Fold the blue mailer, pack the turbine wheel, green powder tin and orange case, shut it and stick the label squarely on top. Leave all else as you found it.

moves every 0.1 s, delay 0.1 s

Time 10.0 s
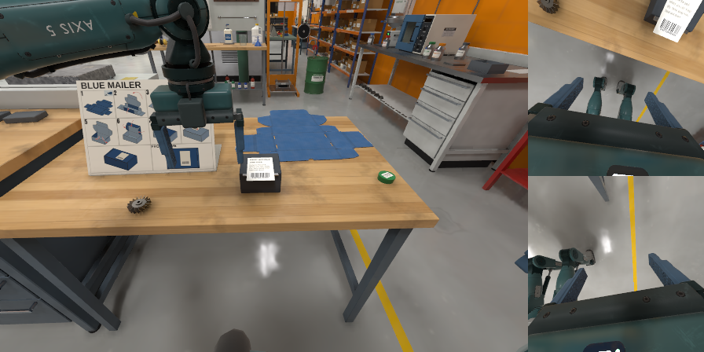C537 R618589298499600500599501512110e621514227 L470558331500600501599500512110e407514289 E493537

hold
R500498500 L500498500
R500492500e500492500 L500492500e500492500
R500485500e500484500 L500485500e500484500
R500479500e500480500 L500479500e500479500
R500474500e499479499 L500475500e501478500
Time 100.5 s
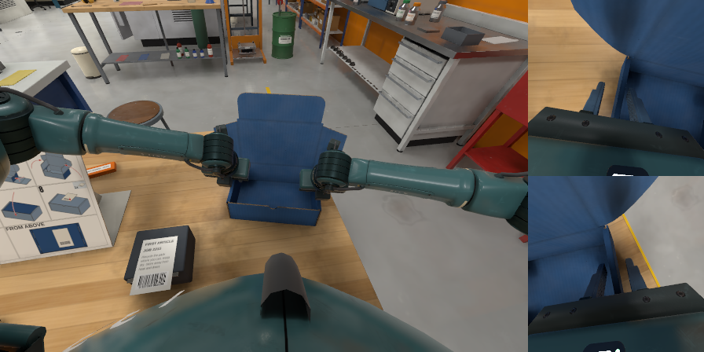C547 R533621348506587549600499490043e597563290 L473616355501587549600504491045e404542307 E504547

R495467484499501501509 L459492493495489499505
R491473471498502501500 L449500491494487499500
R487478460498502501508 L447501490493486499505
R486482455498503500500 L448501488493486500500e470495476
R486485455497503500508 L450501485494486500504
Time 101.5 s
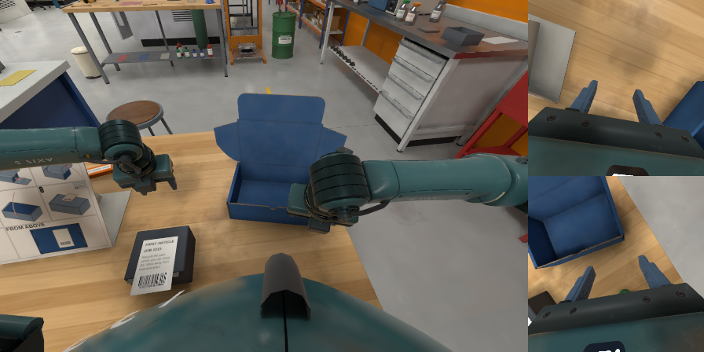C547 R521604308506594534597503475081e593558294 L424614338488595530596503529068e374540281 E504547

R485521449481518507508e487519502 L465500460499498500505
R484524450481517507500 L467501460499497500500
R485522454483516506500 L467501460499497500504
R491513471490510504500 L466501459498498500500
R497504490496503502500 L466501459498498500505
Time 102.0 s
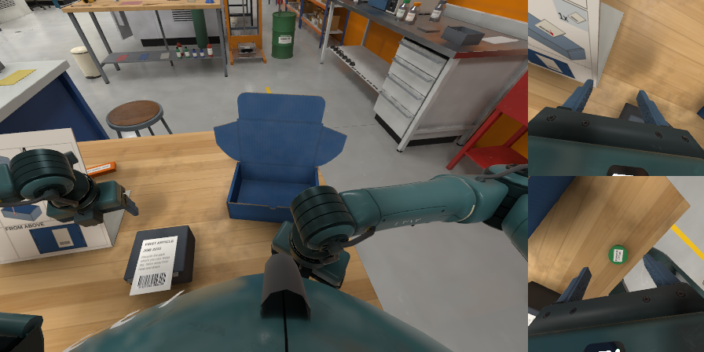C547 R513615282501600501584500445094e586566295 L405614316487595528594503533078e362543251 E504547

R500501499 L466501460499497500500e502510433
L466500460499497499505e509511432
L467500460499497499500e515508436
L466501460498497500505e519504441
L466501459e524500444
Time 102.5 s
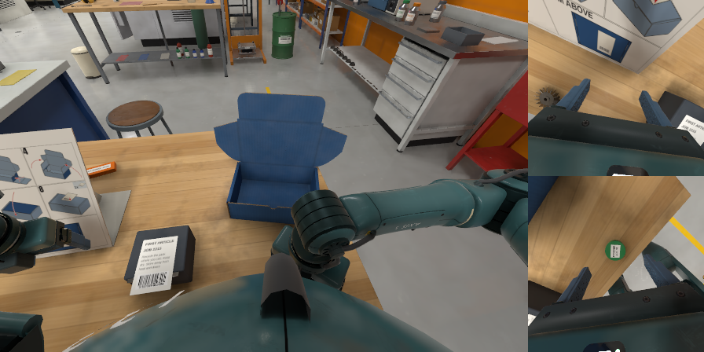C547 R513615281500600499583500445094e586568294 L384614292487596525592503538093e367549208 E504547

L466501459499498500505e527496448
L466500460499497500500
Re499500500 L465500460498497500504e524477465
L465501459498497500500e520462476
L467500462499497500500e517459485
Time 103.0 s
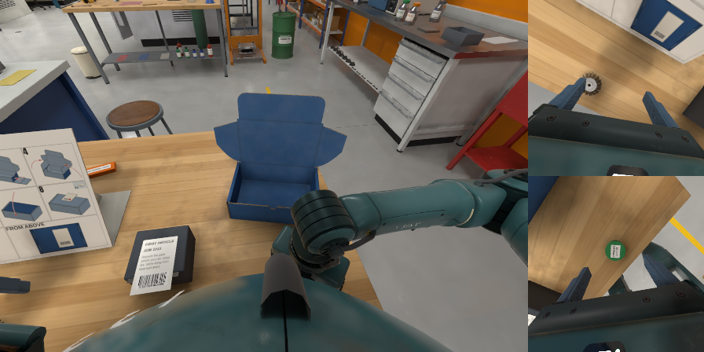C547 R513615281500600499583500445094e586568294 L367614272486597522591503542102e379544188 E504547

L480499477e510472493
Le503490499
hold
hold
L500500500
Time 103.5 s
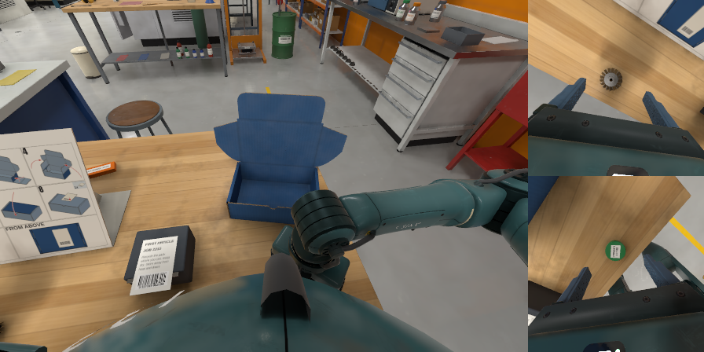C547 R513615281500600499583500445094e586568294 L360614263486597521590504543102e383532184 E504547

hold
R500500499
hold
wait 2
R501518500500500500491 L497518499501500499491e493492509
R502535501500500500481 L495535497501499498482e484484522
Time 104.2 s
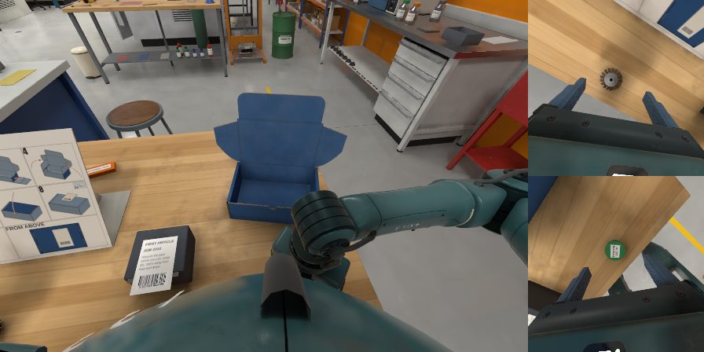C547 R513616281500600500583500445094e586568295 L360615264486597522590503543102e383532184 E504547

R501538501 L495537496501499498500e482485526
R501532501500500500485 L497531497501499499482e484490524
R501526500 L498525497e486494522
R500520500 L500520499e488497520
R500511500 L500511500
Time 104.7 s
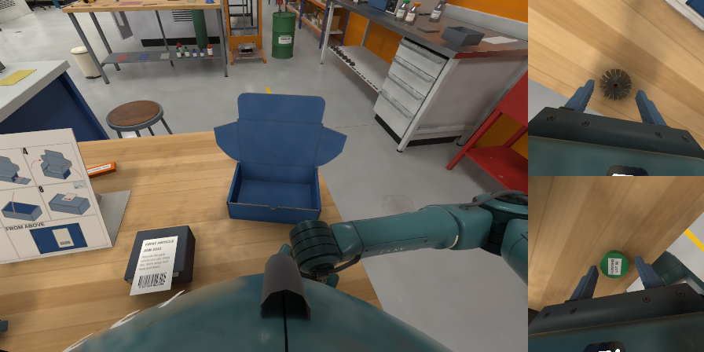C547 R513634281500600499583500444066e588577290 L358634262489597523590500545074e373526198 E504547

L500503500
hold
R500500500501500500460 L500500500500500500460
R500500500501500500460 L500500500500500500460
R500500499500500500460 L500500500500500500460
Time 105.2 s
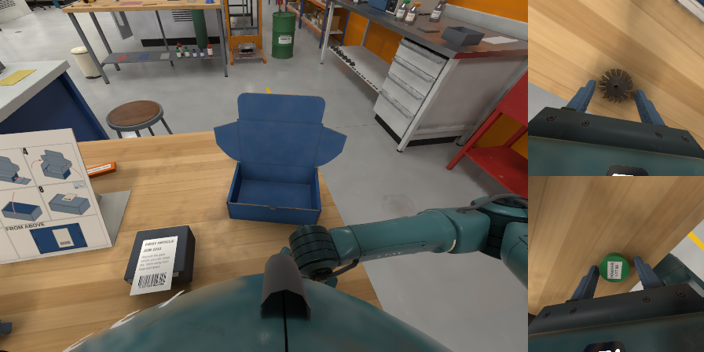C547 R513635281500600500583500444054e588577289 L358635262488597523589500545062e373526199 E504547

R500500499500500500460 L500500500500500500460
R500500500500500500490 L500500500500501500490
R500500500500500500490 L500500500500501500490
R500496500500500500490 L500496500500500500490
R500478500 L500477500500499500490
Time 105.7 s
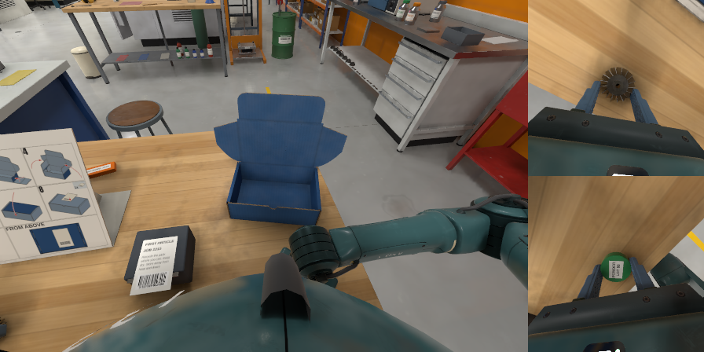C547 R513635281500600500583500444048e588577289 L358634262489597523590500544054e373525199 E504547

R499459502 L500458501e517476485
R500454505 L504452504e519477484
R501458509499499500500 L508457509501501500500
R502468520499495500500 L516470517500504500500
R502479532500491499500 L524482525500506500500
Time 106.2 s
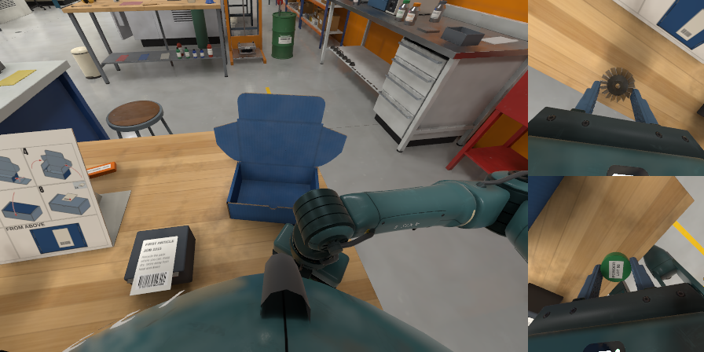C547 R514614286500600500585500447048e588566294 L362613266489597523591500542054e381514194 E504547

R503490542500489499500 L531492533500507500500
R504496548500487500500 L535498537500507500500e480512523
R505498551500487500500 L538500539500507499500e476518528
R505498551500487500500 L537500539500507499500e476520533
R505498551500486500500 L537500538501508500500e478522538
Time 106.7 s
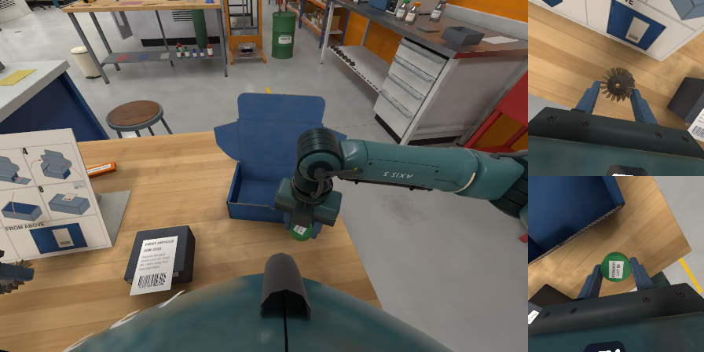C547 R516610312500600499595499469048e589559296 L381610286493597524595500530054e370521208 E504547

R504499550500486500500 L537500538501508500500
R504498550501487500500 L537499538500507500500
R504499547501488500500 L537499539500507500500
R503499529501492500500 L537500539501508500500
L537500538501508500500
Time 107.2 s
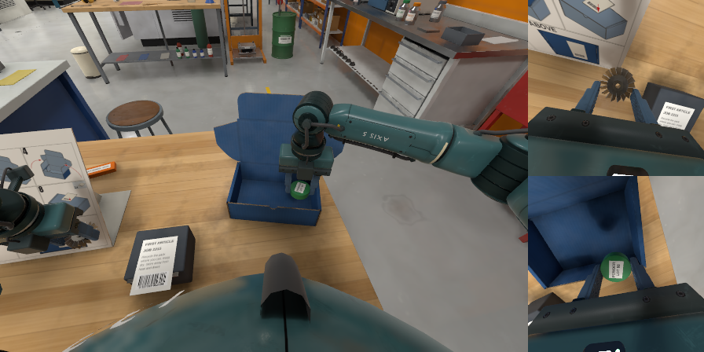C547 R518609335500600499599500489048e584556299 L400610305496597525598500518054e362532228 E504547

R500500500 L537499537500507500500
L538499538500507500500
L538499539501507500500
L537499539501507500500e517522552
L537499539500508500500e521519550
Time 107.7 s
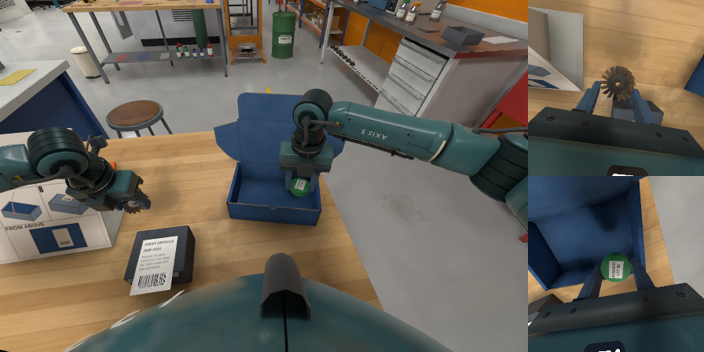C547 R518609336500600500600500491048e583556299 L423610327499597525600500503053e366551264 E504547

L538499539500508500500e524516547
L538500537501507500500
L534499535501507500500
L521500522
L507500507
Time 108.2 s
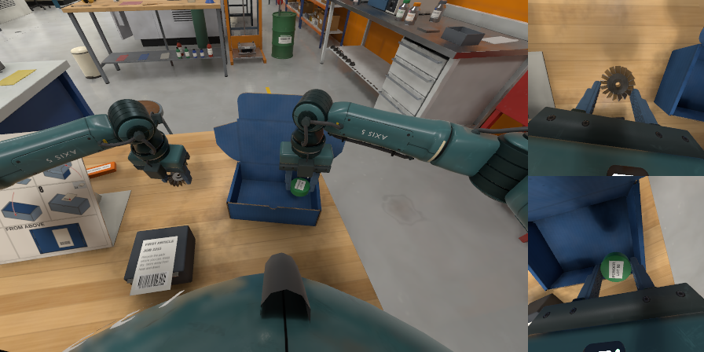C547 R518610336500600500600500491048e583556299 L440610346502597525600500490053e379558285 E504547

hold
hold
hold
hold
L499499499
L499498499
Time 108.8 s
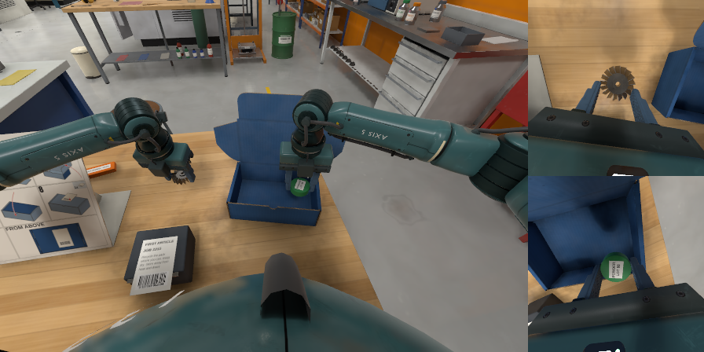C547 R518610336500600500600500491048e583556299 L441610346502597525600500491053e379558285 E504547

L500498499
hold
hold
R500522500
R500545500
R500551500
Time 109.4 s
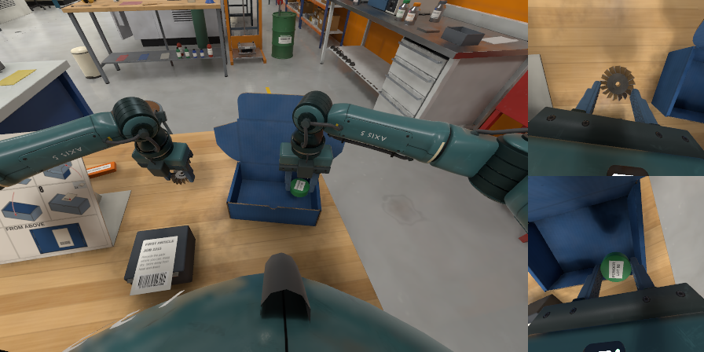C547 R518613336500600500600500491048e583558299 L441609345502597526600500491053e379558285 E504547

R500543500
R500531499
R500519499500500500511
R500509500
hold
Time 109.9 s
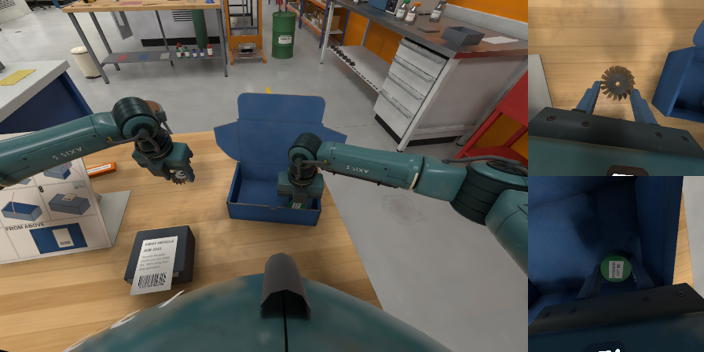C547 R518634336500600500600500490053e581567297 L440609345502597525600500491053e379558285 E504547

hold
R500497500 L503500500
R500480500 L521499502
R500461500 L541499504
R500452501 L551499505
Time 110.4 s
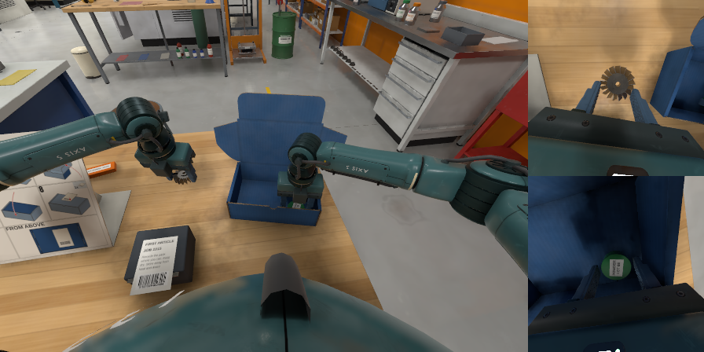C547 R518628336500600500600500490059e582563298 L447609346503597525600500491053e385560291 E504547

R502454500500501500500 L551499506
R511464498500508500500 L551499505
R523477496500516500500 L551499505
R532487494500523500500 L551499505
R537493493500527500500 L551499505
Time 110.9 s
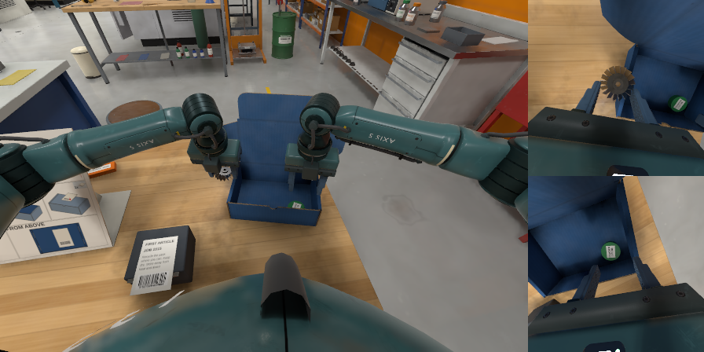C547 R525609335500600500597500474059e591556296 L475609349502597525600500491053e407563305 E504547

R539495493500528500500 L551499505
R540495493500528500500 L550499505
R540495493500528500500 L551499505
R539495493500528500500 L550499505
R539496493499528500500 L546503505
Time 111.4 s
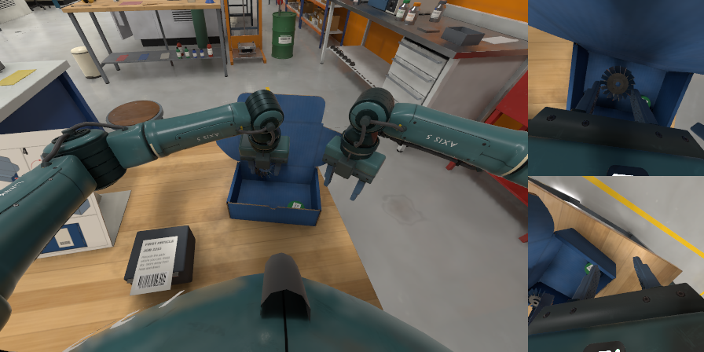C547 R546606331500600500570500428059e607554284 L503609351502597525600500491053e433562312 E504547

R539496493499527500500 L539511504
R540495492500528500500 L524526503
R537495493500526500500 L509540501e510521493
R522497496500516499500 L500545500
R507499499 L499540500
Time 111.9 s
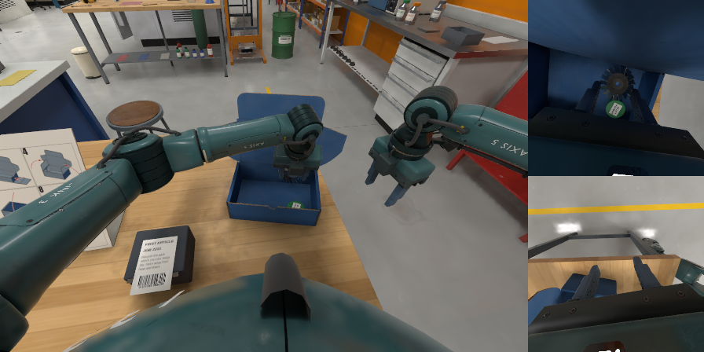C547 R566604327499600500527500404059e617553272 L517622353502597525600500491053e445568310 E504547

L499528500
R499499497500499500493 L500518499501500500514
R496492484 L500509500
R493484470500499500491 L500499500
R492481463500498500500 L499478500
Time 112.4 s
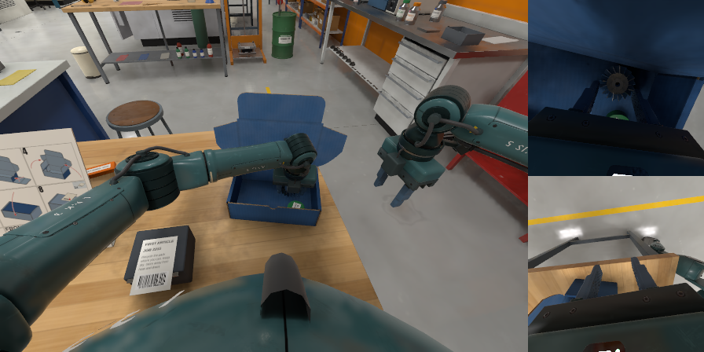C547 R566602324500600500526500403052e618552270 L517633353502597526600500491063e447572308 E504547

R492481462500498500494 L499457500
R492481462500498501500 L499448500
R493482464 L495449500499500500496e493479507
R496489478499499500500 L480459500497499500500e482485505
L466469500496497500496e470489503
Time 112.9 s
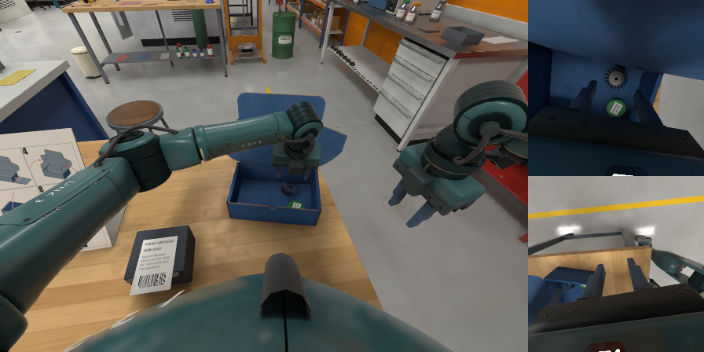C547 R562592304500600501528501404040e623548261 L516612353503597526600500491063e443563312 E504547

R499500500 L456475501495496501500e465491501
L453476500495496501497
L452477500495496500500
L452478500494496500496
L451478500494496501500
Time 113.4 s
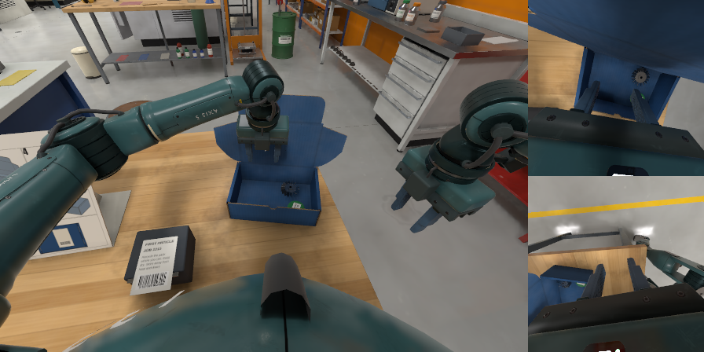C547 R562591302500600500529500404040e623548261 L491596353501599517600499498052e421556312 E504547

L452477500495496501496
L452477500495496500500e464479490
L452477500494496500496e465476488
L452477500494496500500e469477487
L453477500495496500496e471477486
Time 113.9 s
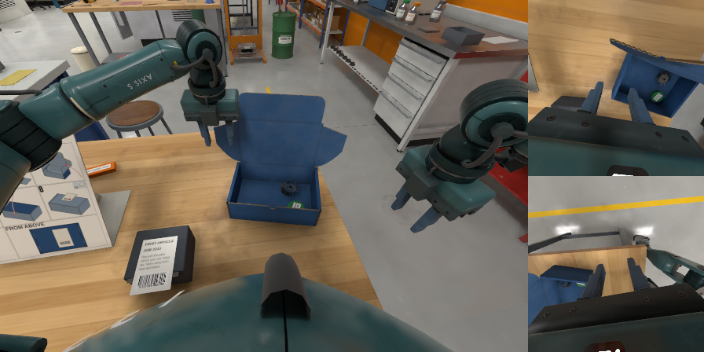C547 R562591302500600500529500404040e623548261 L467585353500600508600500504044e405548307 E504547

L453477500495496500500e474475484
L456478500495496500500e478480485
L473486499
L491496500499499500500
hold
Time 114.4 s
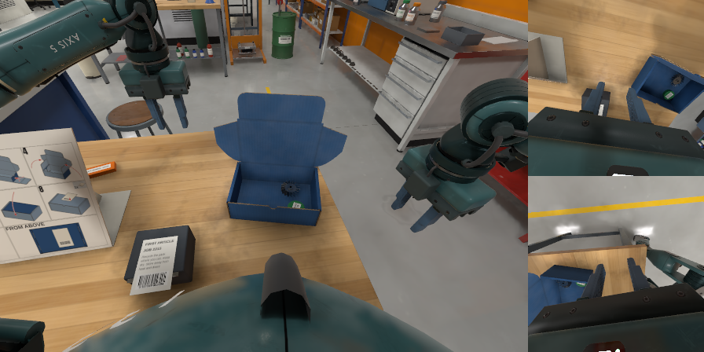C547 R562591302500600500529500404040e624548261 L444573353500600500599500511040e393538300 E504547

hold
hold
hold
B500501503
B500503512
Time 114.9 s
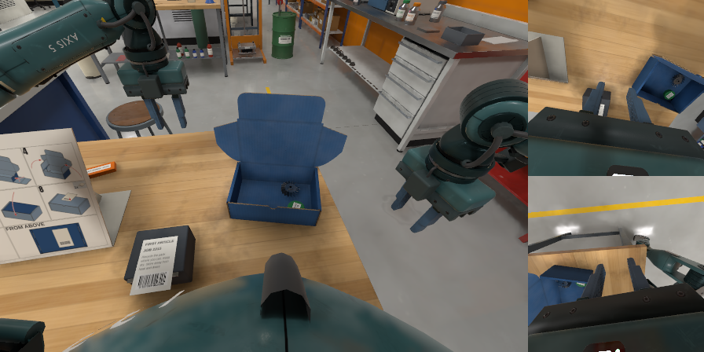C547 R562591302500600500529500404040e623548261 L444574353500600500599500511040e393538300 E504547

B500507525
B499511538
B499514549
B499517559
B498519566
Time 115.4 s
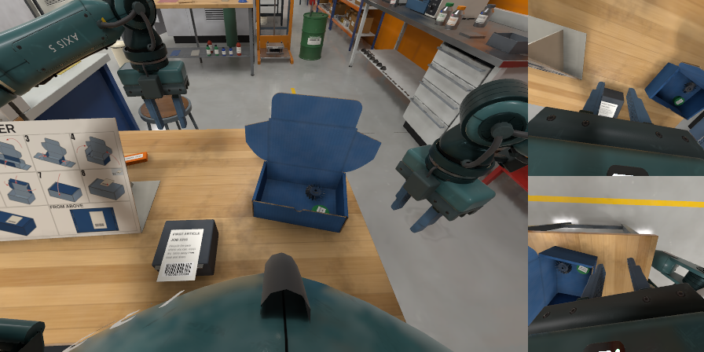C547 R562591302500600500529500404040e623548261 L444574353500600500599500511040e393538300 E504547

B498520571
B498521574
B498521574
B498520571
B498519567
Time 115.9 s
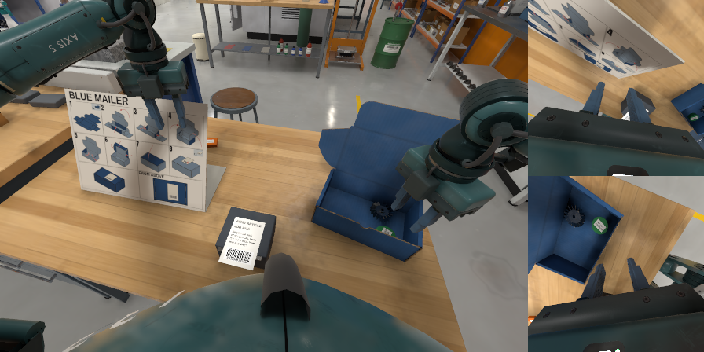C547 R562591302500600499529499404040e626548257 L444574353500600500599500511040e396538302 E504547

B498517561
R500500500 B499515552
B499512541
B500508529
B500504516
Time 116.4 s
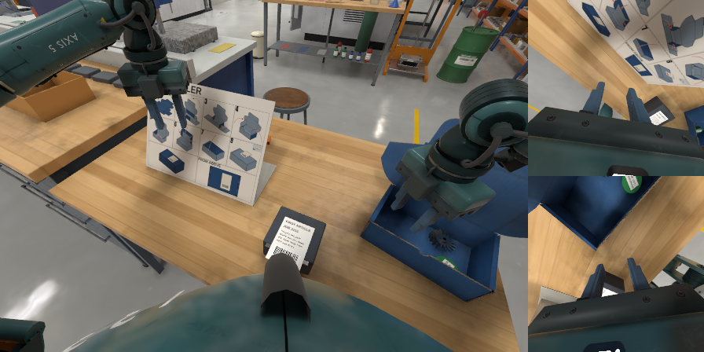C547 R562591302500600499529499404040e625548260 L444574353501600500599499511040e395538301 E504547

hold
B500500501
B500501503
B501502505
B501502507
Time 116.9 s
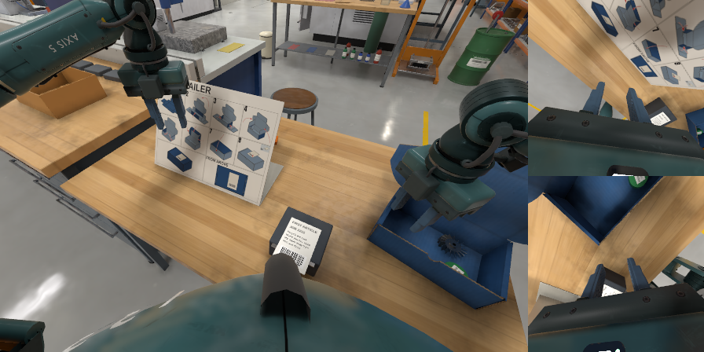C547 R562591302500600500529500404040e623548261 L444574353500600500599500511040e393538300 E504547

L500500500 B502502509
B502502510
B502503511
B502503513
B502503514
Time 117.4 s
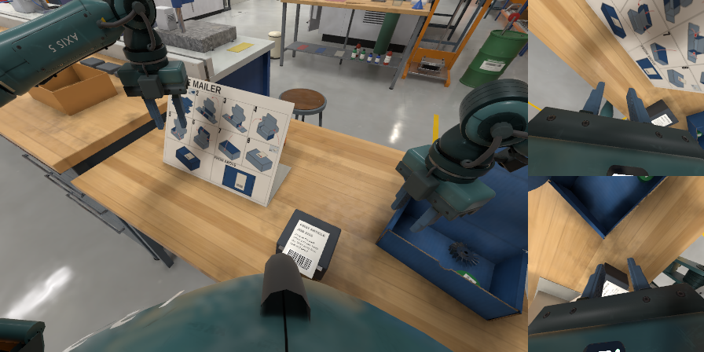C547 R562591302500600500529500404040e623548261 L444574353500600500599500511040e393538300 E504547

B502504515
B502504516
B503504516
B503504517
B503504517
